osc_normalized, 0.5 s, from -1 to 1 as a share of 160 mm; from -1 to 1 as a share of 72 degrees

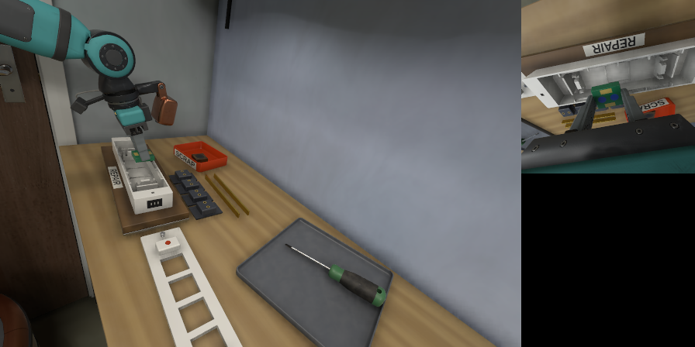R 571 180 110, 24 5 -97, -24 97 -1, 45. Camera 584 -435 389, 43 78 -45, 90 -39 19

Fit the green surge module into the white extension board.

[-0.040, 0.068, -0.212, 0.004, 0.000, -0.013, 0.36]
